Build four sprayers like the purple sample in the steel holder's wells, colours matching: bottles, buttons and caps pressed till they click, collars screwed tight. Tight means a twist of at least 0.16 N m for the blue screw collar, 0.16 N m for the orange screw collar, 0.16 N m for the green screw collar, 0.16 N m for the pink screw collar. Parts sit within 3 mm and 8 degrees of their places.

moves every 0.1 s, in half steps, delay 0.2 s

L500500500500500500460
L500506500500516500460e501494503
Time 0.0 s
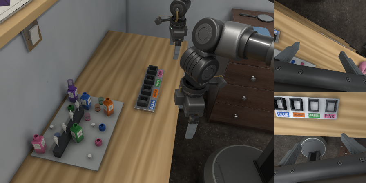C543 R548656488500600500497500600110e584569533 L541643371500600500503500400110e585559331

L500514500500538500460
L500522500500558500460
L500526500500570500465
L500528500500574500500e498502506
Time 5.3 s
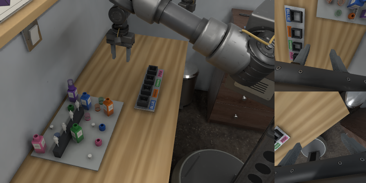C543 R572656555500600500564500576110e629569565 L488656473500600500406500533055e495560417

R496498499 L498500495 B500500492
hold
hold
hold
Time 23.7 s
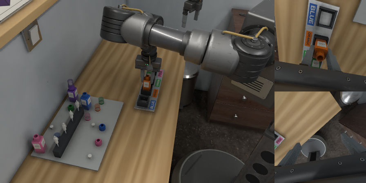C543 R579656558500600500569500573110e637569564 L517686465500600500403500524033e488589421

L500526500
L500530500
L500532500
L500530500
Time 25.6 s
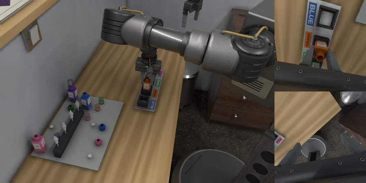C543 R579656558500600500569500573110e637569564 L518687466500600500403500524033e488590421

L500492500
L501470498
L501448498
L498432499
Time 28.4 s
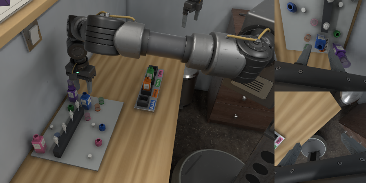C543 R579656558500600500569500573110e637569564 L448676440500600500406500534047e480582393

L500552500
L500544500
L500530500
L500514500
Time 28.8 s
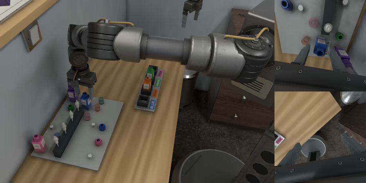C543 R579656558500600500569500573110e637569564 L448685440500600500406500533055e480587395

hold
hold
L501500498500500500468
hold
hold
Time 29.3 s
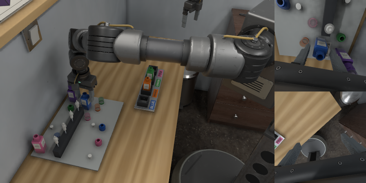C543 R579656558500600500569500573110e637569564 L448688440500600500406500533055e480590395

L500500500
L500496500
L500476500
L504452501e498464488
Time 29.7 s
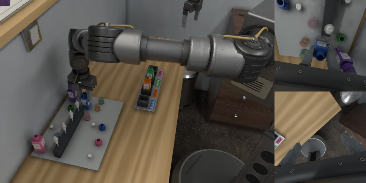C543 R579656558500600500569500573110e637569564 L448688439500600500406500533033e480590395

L516436502502498501500e500454483
L537436504
L571450505501496498500
L604466510499496497500
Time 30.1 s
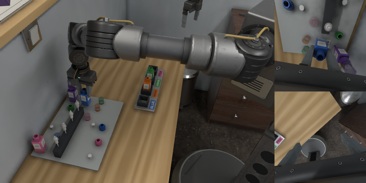C543 R579656558500600500569500573110e637569564 L449680440499600500406499533033e480584393

L627486512498494499500
L634498515500494500500e500496494
L638504515501494498500e502498512
L637506514501494498500
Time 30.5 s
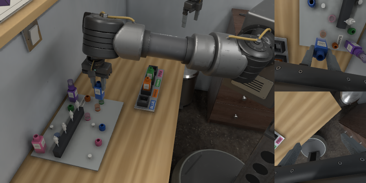C543 R579656558500600500569500573110e637569564 L471673442499600500404499529033e480579387

L630508514
L618508511499496497500
L600506510499496497500
L579506508
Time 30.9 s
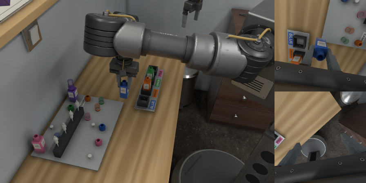C543 R579656558500600500569500572110e637569564 L494674444499600501404499526033e480579391

L555504507501498498500
L535502503
L517502500500498500500
hold
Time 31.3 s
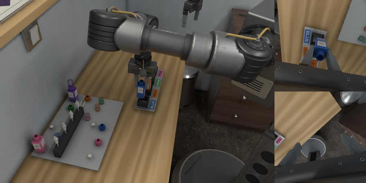C543 R579656558500600500569500573110e637569564 L511675446500600500403500524033e481581399

hold
hold
L500516500e500506504
L500534500e501518509
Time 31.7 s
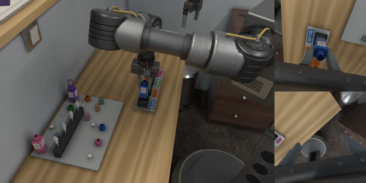C543 R579656558500600500569500573110e637569564 L513675446500600500403500523033e482581401

L500542500
L500538500
L500536500
L500534500
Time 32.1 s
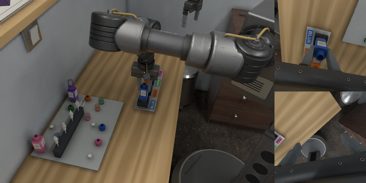C543 R579656558500600500569500573110e637569564 L513680446500600500403500523033e482584402

L500530500
L501528498
L501526498
L501532498
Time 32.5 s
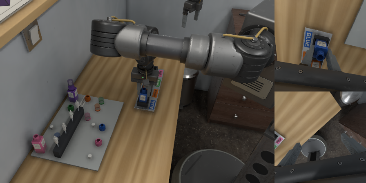C543 R579655558500600500569500573110e637569564 L513687446500600500403500523033e482590403

hold
hold
L501516498
L501500498
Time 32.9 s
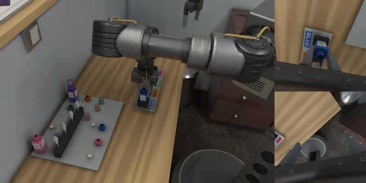C543 R580655557500600500569500573110e637569564 L513687446499600500403499523033e482590403

L501498498
hold
hold
hold
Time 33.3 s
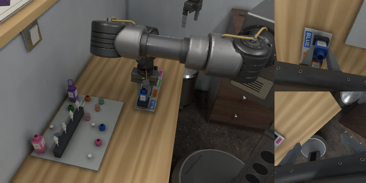C543 R579656558500600500569500572110e637569564 L513687446499600500403499523033e482590403

hold
L501496498499500497522
hold
hold
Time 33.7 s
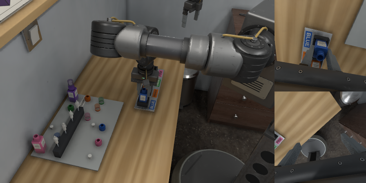C543 R579656558500600500569500572110e637569564 L513687446499600500403499523033e482590403

L500500500500500500500
hold
hold
L500488500
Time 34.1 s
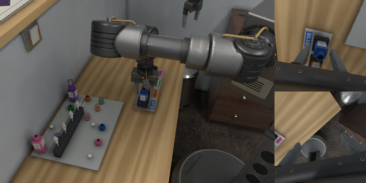C543 R579655558500600500569500573110e637569564 L513687446500600500403500523055e482589402

L502464501
L495440496500494500500e498454484
L483424489500480500500e497440469
L459426473503466499500e496446436
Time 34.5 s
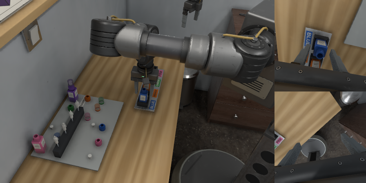C543 R579656558500600500569500573110e637569564 L513684446500600500403500523055e482588402

L432442455507456499500e494462398
L404462438509448499500
L388480429510444502500
L383496427512444503500
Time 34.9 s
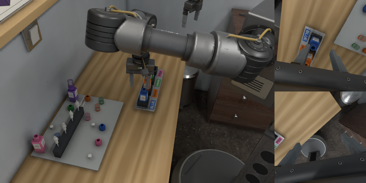C543 R579656558500600500569500572110e637569564 L505670442500600502400500503055e481577390

L383504427511442504500
L383506427511442504500e518518402
L383506427509444506500
L382508424508444507500
